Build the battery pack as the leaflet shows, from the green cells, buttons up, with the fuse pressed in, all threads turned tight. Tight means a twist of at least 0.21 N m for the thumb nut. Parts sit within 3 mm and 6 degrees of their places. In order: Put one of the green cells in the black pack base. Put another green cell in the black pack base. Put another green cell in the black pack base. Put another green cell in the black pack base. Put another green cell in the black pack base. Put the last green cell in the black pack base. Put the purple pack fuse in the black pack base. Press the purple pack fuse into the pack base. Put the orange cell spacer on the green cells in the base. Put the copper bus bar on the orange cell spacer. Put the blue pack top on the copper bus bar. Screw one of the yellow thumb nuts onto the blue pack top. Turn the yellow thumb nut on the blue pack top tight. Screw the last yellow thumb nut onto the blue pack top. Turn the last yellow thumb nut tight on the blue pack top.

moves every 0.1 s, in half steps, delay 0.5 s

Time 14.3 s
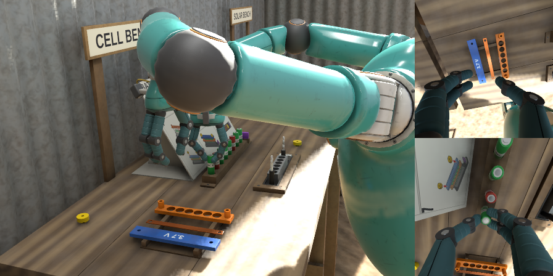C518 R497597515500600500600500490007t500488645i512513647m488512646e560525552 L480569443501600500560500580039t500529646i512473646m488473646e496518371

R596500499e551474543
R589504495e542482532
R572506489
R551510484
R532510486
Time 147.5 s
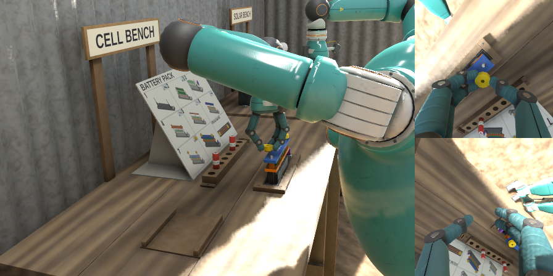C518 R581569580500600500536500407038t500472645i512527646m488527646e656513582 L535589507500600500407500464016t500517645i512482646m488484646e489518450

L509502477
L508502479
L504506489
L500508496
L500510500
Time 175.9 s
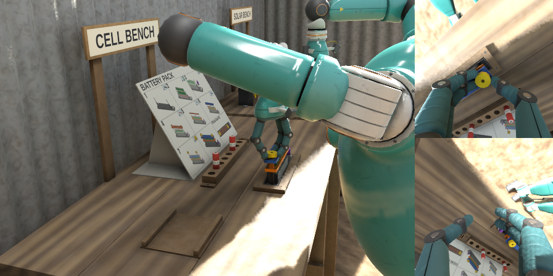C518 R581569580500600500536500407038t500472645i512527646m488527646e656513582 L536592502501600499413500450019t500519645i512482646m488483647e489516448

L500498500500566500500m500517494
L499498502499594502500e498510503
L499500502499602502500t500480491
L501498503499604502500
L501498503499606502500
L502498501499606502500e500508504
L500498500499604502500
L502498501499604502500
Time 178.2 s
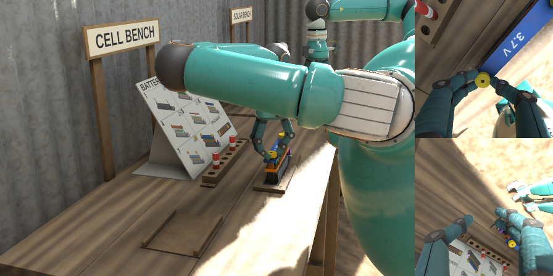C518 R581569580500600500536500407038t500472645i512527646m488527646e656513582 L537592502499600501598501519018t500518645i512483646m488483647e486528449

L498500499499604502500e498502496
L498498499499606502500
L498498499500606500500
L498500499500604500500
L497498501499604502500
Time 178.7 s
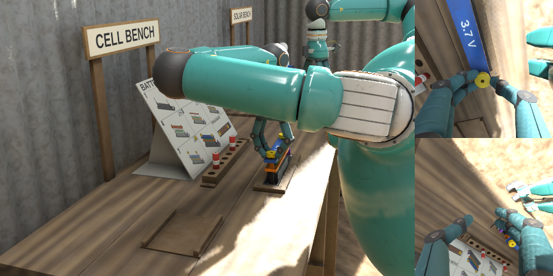C518 R581569580500600500536500407038t500472645i512527646m488527646e656514582 L537592502500600501571501429018t500518645i512483646m488483647e485531448

L499498502499604502500
L499498502500582500500
L500498500500540500500
hold
hold
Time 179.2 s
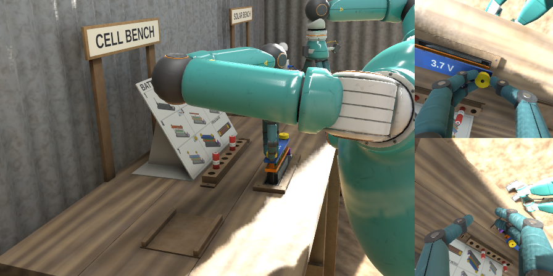C518 R581569580500600500536500407038t500472645i512527646m488527646e656514582 L536592502501600501480501402018t500518645i512483646m488483647e484533448

hold
hold
hold
L501496498
hold
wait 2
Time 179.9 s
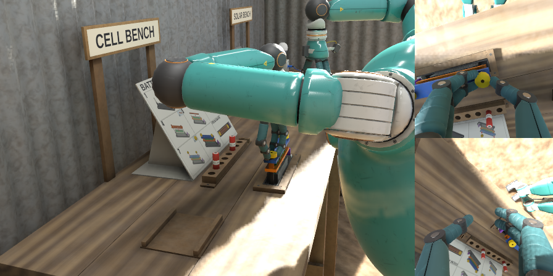C518 R581569580500600500536500407038t500472645i512527646m488527646e656514582 L536592502501600500438501421018t500518645i512483646m488483647e484535448

Lt500490496i500508497m500509497
Lt500501500i500501500m500501500
Lt500502500i500499500m500499500
Lt500502500i500497500m500497500
Lt500503500i500496500m500496500
Lt500507500i500492500m500492500
hold
Lt500505500m500495499
Li500498500
hold
L500500500500476500500e502492501
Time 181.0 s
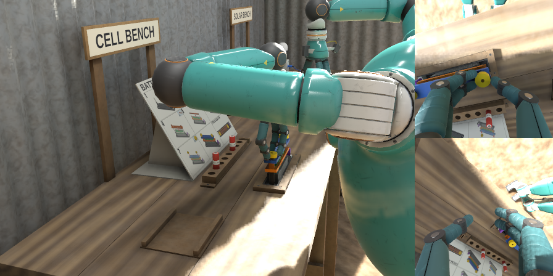C518 R581569580500600500536500407038t500472645i512527646m488527646e656514582 L536592502501600500438501421024t500521645i512480646m488480647e484535448

L500500500500432500500
L501498498500400500500
L503498499501390498500e501486498
L502498501501390498500
L502498501501390498500
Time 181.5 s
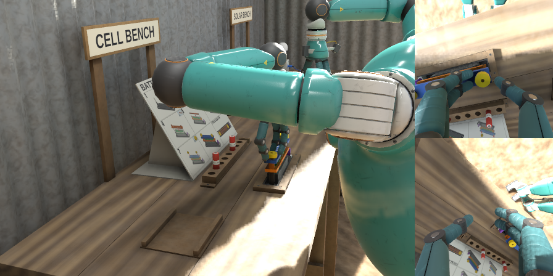C518 R581569580500600500536500407038t500472645i512527646m488527646e656514582 L536592502501600500438501421038t500528645i512473647m488473646e484535448

L502496501501390498500
L502498501500388500500e503484502
L502498501500388500500
L502498501500390500500
L502500501501390498500
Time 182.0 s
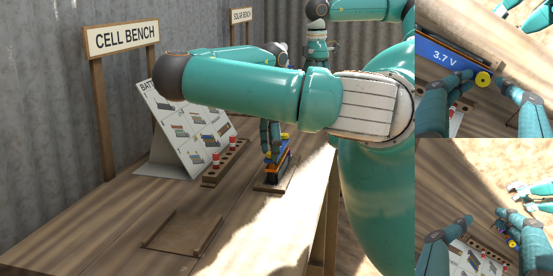C518 R581569580500600500536500407038t500472645i512527646m488527646e656514582 L537592502501600501518501402038t500528645i512473647m488473646e485532448

L501500503503388499500e503484502
L501500503500388500500
L499500502500390500500
L499500502501390498500
L499500502501390498500e504484500
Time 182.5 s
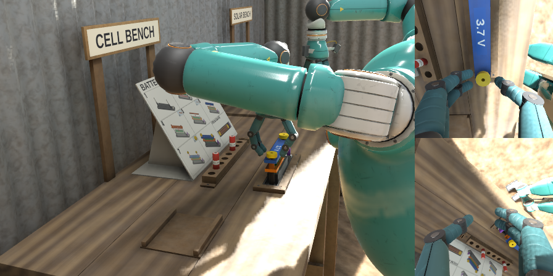C518 R581569580500600500536500407038t500472645i512527646m488527646e656513582 L537591502499600501594501466038t500528645i512473647m488473646e485529448

L499500502500388500500
L499500502502388501500
L497504501501390498500
L497502501501390498500e503486499
L498500499501390498500
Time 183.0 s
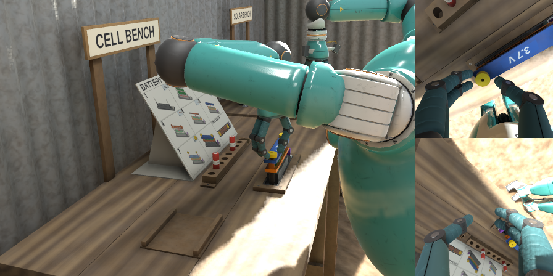C518 R581569580500600500536500407038t500472645i512527646m488527646e656514582 L537591502498600501577501564038t500528645i512473647m488473646e486526449

L498500499500390500500
L498500499500388500500
L498504499501388498500e505484499
L498502499501414498500
L500500500500458500500
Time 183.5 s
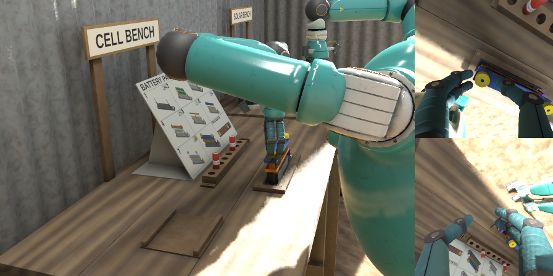C518 R581569580500600500536500407038t500472645i512527646m488527646e656514582 L537592503499600499483500599038t500528645i512473647m488473646e487522450

hold
hold
hold
hold
hold
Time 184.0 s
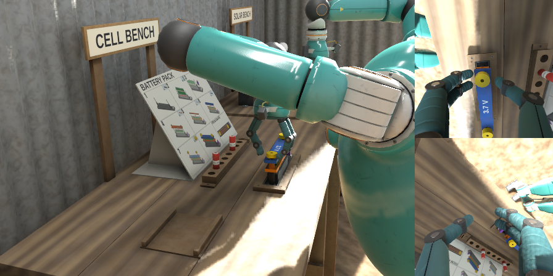C518 R581569580500600500536500407038t500472645i512527646m488527646e656514582 L536592502500600499409500542038t500528645i512473647m488473646e488518449

hold
L500502500
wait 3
Lt500492500i500509500m500508500
Lt500488500i500512500m500511500
Lt500488500i500512500m500511500
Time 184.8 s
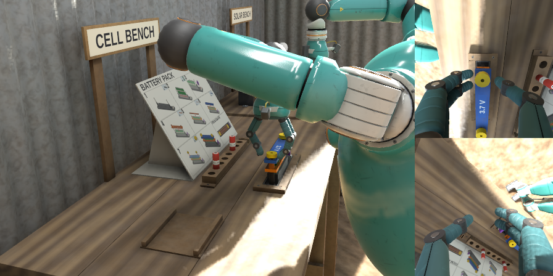C518 R581569580500600500536500407038t500472645i512527646m488527646e656514582 L536592502500600499407500537038t500528645i512473647m488473646e488518449

Lt500496499i500504499m500503500
Lt500485493i500513495m500511496
Lt500475486i500521490m500519491
L499500502500522500500m500518492
L501498503500562500500t500474487i500523491m500520492
L501498503500590500500i500523490
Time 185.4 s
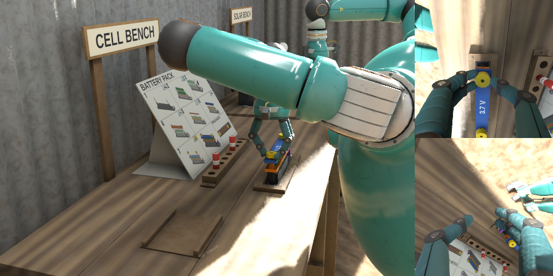C518 R581569580500600500536500407038t500472645i512527646m488527646e656514582 L536592502500600499407500537020t500518646i512482647m488482647e488518449

L502498501500598500500
L502498501501600503500
L503498502501600503500e499504502
L502498501500600500500
L502498501500600500500
L503498499499600502500t500471484i500526488m500523490
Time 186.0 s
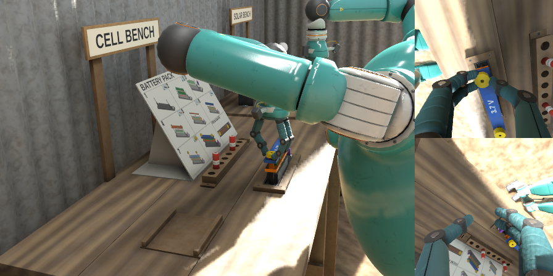C518 R581569580500600500536500407038t500472645i512527646m488527646e656514582 L536592503500600499429501570016t500516644i512483646m488484645e488520449

L503498499499600502500t500468481i500529486m500526488
L503498499500600500500t500465478i500531484m500528486e498506499
L503498499500600500500
L501498498500600500500
L501498498500600500500
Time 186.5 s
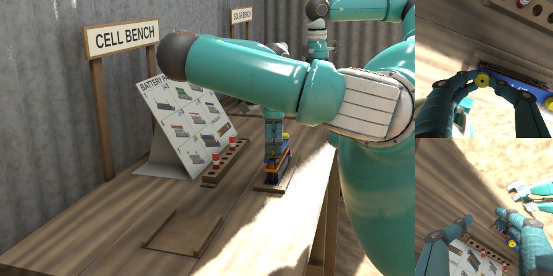C518 R581569580500600500536500407038t500472645i512527646m488527646e656514582 L537592503499600500514500599016t500516644i512483646m488484646e487523450

L501498498500600500500
L501498498499602502500e498504496
L499498497500580500500
L501498498500540500500
hold
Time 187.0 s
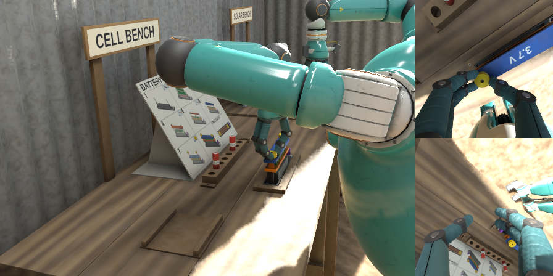C518 R581569580500600500536500407038t500472645i512527646m488527646e656514582 L537592502499600501588501548015t500516644i512483646m488484645e486526450

hold
L500500500
hold
L500498500500520500500
L500498500500554500500
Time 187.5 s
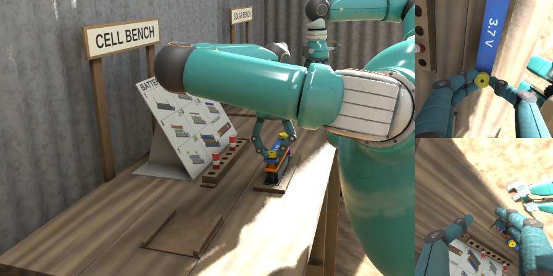C518 R581569580500600500536500407038t500472645i512527646m488527646e656513582 L538592502499600501597501478015t500516644i512483646m488484645e486528449

L499498497500578500500
L499498497500584500500
L498498499500584500500e498504496
L498498499500586500500
L498498499499568502500
L500498500499532502500
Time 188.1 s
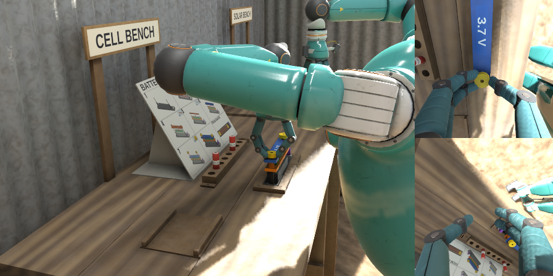C518 R581569580500600500536500407038t500472645i512527646m488527646e656513582 L537592502500600501589501454015t500516644i512483646m488484645e485529449

L500498500500508500500
hold
hold
hold
hold
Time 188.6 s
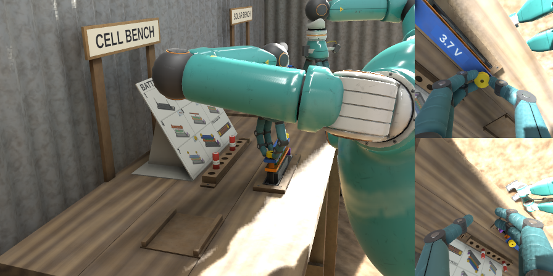C518 R581569580500600500536500407038t500472645i512527646m488527646e656514582 L537592502500600501540501408015t500515644i512483646m488484645e485531448

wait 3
L500496500500526500500
L500496500500550500500
L500498500500558500500
L500498500500554500500
L500498500500536500500
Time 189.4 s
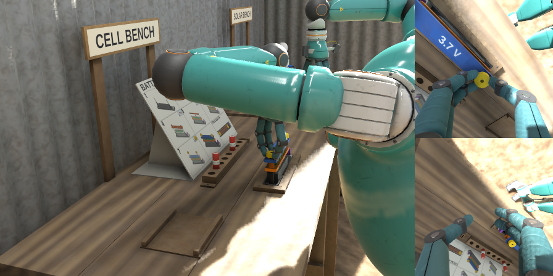C518 R581569580500600500536500407038t500472645i512527646m488527646e656514582 L537592502500600501539501408015t500515644i512483646m488484645e485531448

Li500534482m500526487
L500500500t500466479i500535482m500519491
hold
Lt500467480i500534482m500517492
Lt500470483i500532484m500514493
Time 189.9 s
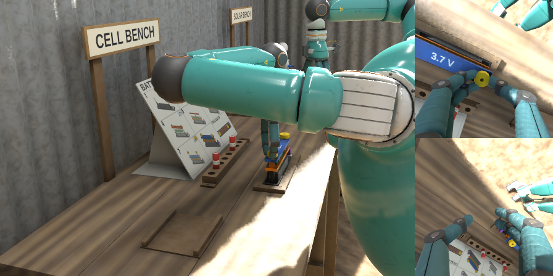C518 R581569580500600500536500407038t500472645i512527646m488527646e656514582 L537592501501600501499501400014t500515644i512481647m488488644e484533448

Lt500475487i500528487m500510495
Lt500478490i500526489m500507497
hold
Lt500477489
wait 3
Lt500479490i500524489m500507497
Lt500490496i500512496m500503499
Lt500501500i500500501m500499500
Lt500502500i500499500m500498500
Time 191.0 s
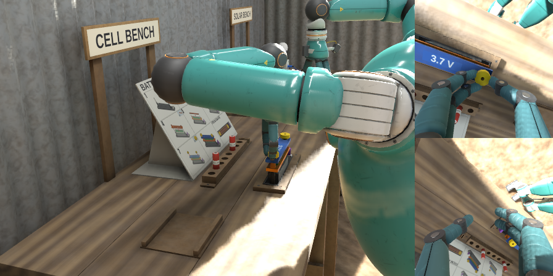C518 R581569580500600500536500407038t500472645i512527646m488527646e656514582 L537592501501600501496501400014t500516644i512481647m488489644e484533448

Lt500502500i500497500m500497500
Lt500503500i500497499m500496500
Lt500508500i500492499m500488501
Lt500509500i500494499m500485501
Lt500506501i500496500m500485502
Lm500492501
Lm500499501
L500500500500474500500i500501500e502490501
L502500501500432500500
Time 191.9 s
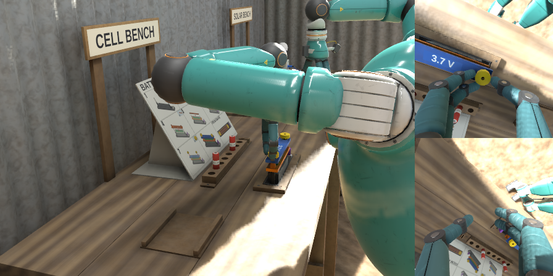C518 R581569580500600500536500407038t500472645i512527646m488527646e656514582 L537592502501600501496501400024t500522645i512476647m488484645e484533448

L502498501500406500500
L502498501500400500500
L502500501501398498500
L502502501501398498500e501486498
L502504501501398498500
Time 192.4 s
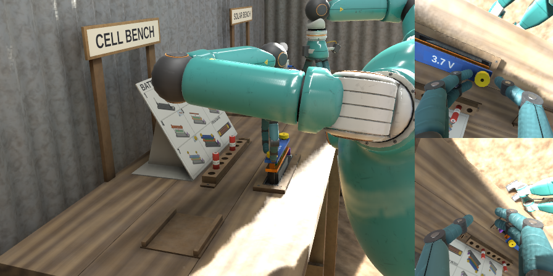C518 R581569580500600500536500407038t500472645i512527646m488527646e656514582 L537592502501600501504501400038t500528646i512472647m488472647e484532448

L501504503500398500500
L501504503500424500500
L499500502500466500500
hold
hold
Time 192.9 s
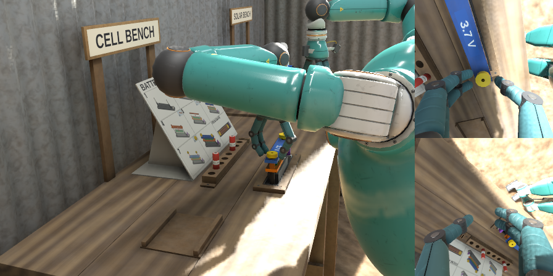C518 R581569580500600500536500407038t500472645i512527646m488527646e656514582 L537592502500600501582501443038t500528646i512473647m488473647e485529448

Lt500494500i500505500m500505500
Lt500487500i500512500m500512500
Li500512500m500512500
Lt500494500i500505500m500505500
Lt500498499
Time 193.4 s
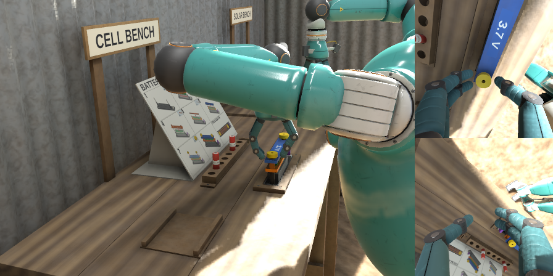C518 R581569580500600500536500407038t500472645i512527646m488527646e656514582 L537593502499600501600501492038t500528646i512473647m488473647e486528449

Lt500482492i500513495m500512495
Lt500471484i500522490m500522490
Lt500467481i500526488m500525488
L500500500500504500500t500468482m500524489
L501498498500518500500t500467481i500528487m500526488
L501498498500530500500t500466480m500527488
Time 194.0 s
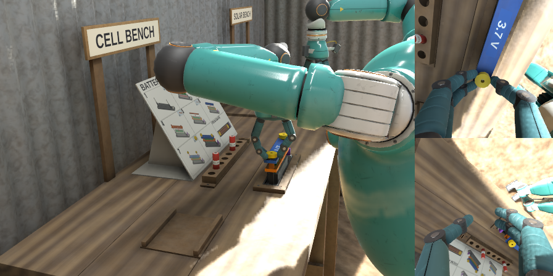C518 R581569580500600500536500407038t500472645i512527646m488527646e656514582 L537592502499600501600501492021t500519646i512481647m488481647e486528449

L501498498500536500500i500529486m500526488
L503498499500538500500t500469483i500526488m500522490
L503498499500540500500t500467481i500529486m500523489
L503498499500536500500t500468482m500522490e500496500
L503498499500522500500t500469482i500528487
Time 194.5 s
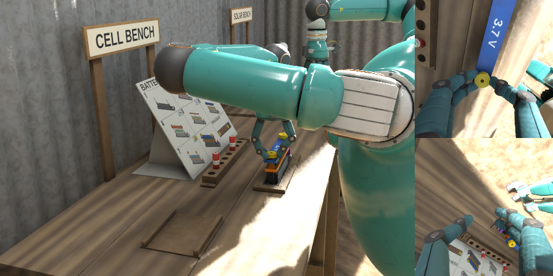C518 R581569580500600500536500407038t500472645i512527646m488527646e656514582 L537593502499600501599501483016t500516645i512482647m488484646e486529449

Lt500470483m500521490
Lt500471484m500520491
Li500527487m500519491
L502500501500504500500t500472485i500527488
L503500502500516500500m500518492
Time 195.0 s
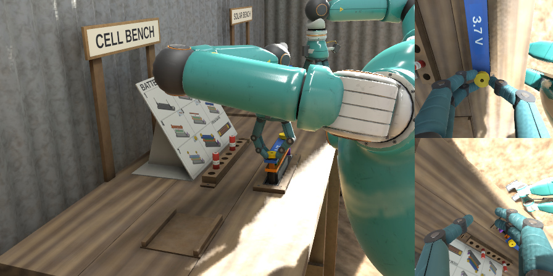C518 R581569580500600500536500407038t500472645i512527646m488527646e656514582 L537593501499600501588501452015t500515645i512481647m488486646e485529449

L503500502500528500500
L502498504500532500500
L502498504500532500500
L504500505500534500500
L505500508501530498500i500529487m500514494
L505500508501518498500t500473485m500511495
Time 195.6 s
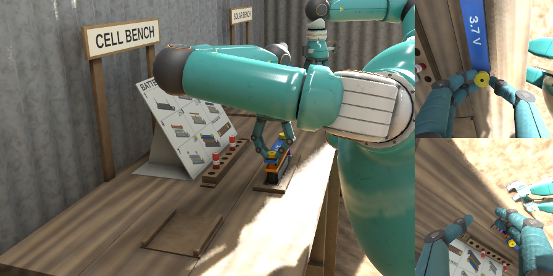C518 R581569580500600500536500407038t500472645i512527646m488527646e656514582 L538593501499600501585501448015t500515645i512481647m488486646e485529449

L507500509t500474486i500528488m500509496
Lt500475487i500527488m500507497
hold
Lt500482492i500519493m500505498
Lt500495498i500506498m500502499
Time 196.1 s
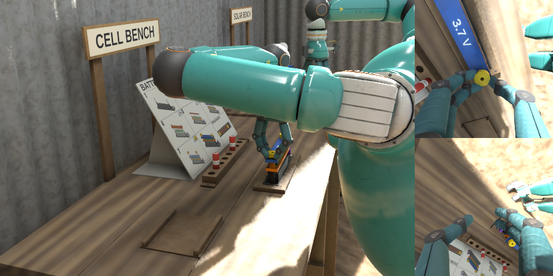C518 R581569579500600500536500407038t500472645i512527646m488527646e656514582 L537593501500600501567501426012t500515645i512480647m488491644e485530448

Lt500501500i500499500m500499500
Lt500502500i500498500m500498500
Lt500502500i500497500m500496500
Lt500503499i500495500m500493500
Lt500510500i500490501m500483502
Lt500510500i500489500m500480502
Lt500507501i500491500m500480502
Li500500499m500491501
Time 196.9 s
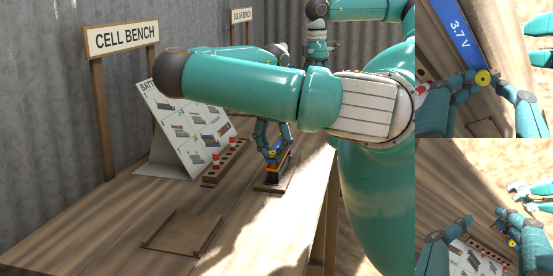C518 R581569580500600500536500407038t500472645i512527646m488527646e656514582 L537593501500600501565501424017t500518645i512479646m488490644e485531448

L498500499500496500500i500504500m500500501
L498500499500482500500t500499500m500504500
L500498500500468500500m500504500
L502498501500462500500
L501500503500462500500
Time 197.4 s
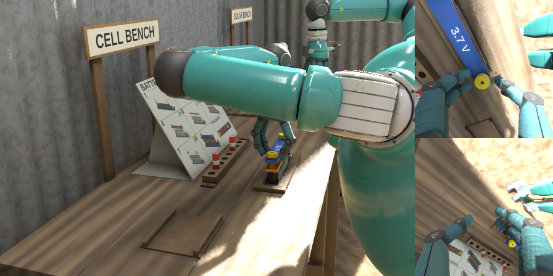C518 R581569580500600500536500407038t500472645i512527646m488527646e656514582 L538593502500600502565501424042t500528645i512468646m488470646e485531449

L499500502500462500500m500501500e503490502
L499500502500462500500
L501500503501462498500
L502502501501462498500
L500502500500462500500
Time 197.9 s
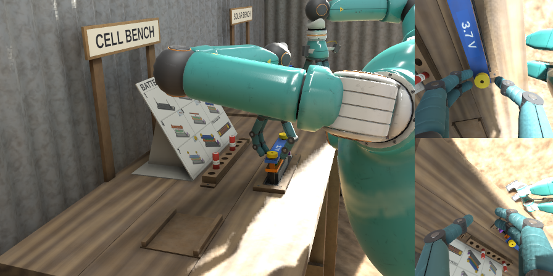C518 R581569580500600500536500407038t500472645i512527646m488527646e656514582 L538592502500600502581501442038t500528646i512473646m488472647e485530449

L500502500500464500500
L499500502500478500500
hold
L500500500
hold
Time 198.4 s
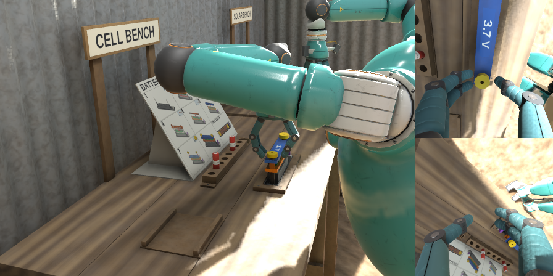C518 R581569580500600500536500407038t500472645i512527646m488527646e656514582 L538592503500600502597501474038t500528646i512473646m488473647e486529449

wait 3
L500502500
hold
hold
Lt500499500m500501500
Lt500490500i500509500m500509500
Lt500488500i500512500m500512500
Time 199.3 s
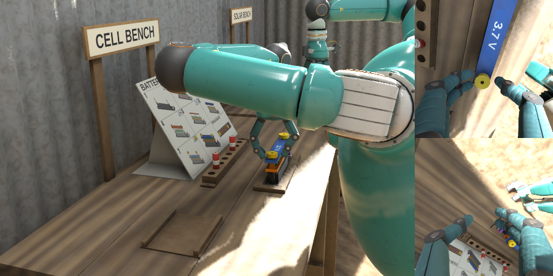C518 R581569580500600500536500407038t500472645i512527646m488527646e656514582 L538593503499600502599501487038t500528646i512473646m488473647e486528450

Lt500489500i500512500m500512500
Lt500496498i500502499m500504498
Lt500497497
Lt500493497i500503498m500508497
Lt500490497i500508498m500509498
hold
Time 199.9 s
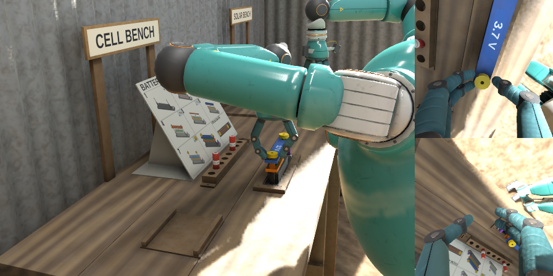C518 R581569580500600500536500407038t500472645i512527646m488527646e656514582 L538593503499600502599501487025t500521646i512479647m488478647e486529450

Lt500490497i500508498m500509498
Lt500489497i500508498m500510498
Lt500488496i500509497m500511497
L500500500500508500500t500487495
L501500498500520500500
L501500498500528500500t500486495i500510497m500512496
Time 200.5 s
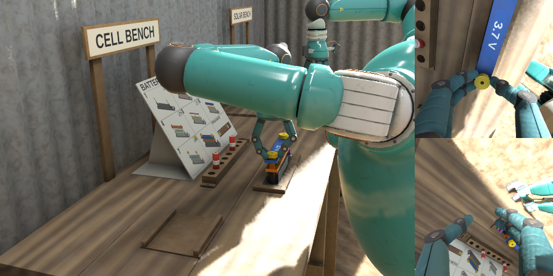C518 R581569580500600500536500407038t500472645i512527646m488527646e656514582 L538593503499600502599501487019t500518645i512483646m488481647e486529450

L501500498500532500500t500485494i500511496m500513495
L500500500500532500500t500484494m500514495
L502500501500532500500t500484493i500512495
L502500501500524500500i500513495m500514495
Lt500483493i500514495m500514495
hold
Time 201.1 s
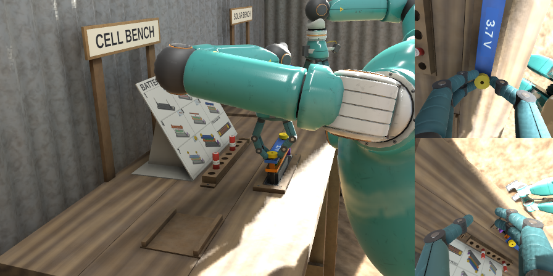C518 R581569580500600500536500407038t500472645i512527646m488527646e656514582 L538593502499600502596501472017t500517645i512483646m488481647e486529450

Lt500481492i500515495m500515495
Lt500481491i500516494m500516494
L503500502500510500500t500480491i500517494
L503500502500526500500t500479490i500517493m500517493e502494501
L503500502500536500500i500518493m500518493
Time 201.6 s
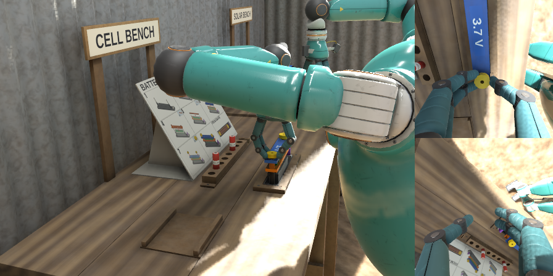C518 R581569580500600500536500407038t500472645i512527646m488527646e656514582 L538593502499600501589501454016t500516645i512483646m488483646e485530449

L503500502500538500500t500478489i500519492
L502500504501530498500
L504500505501516498500t500476488i500522491
hold
Lt500474487i500524490m500517493
Lt500475487i500523490
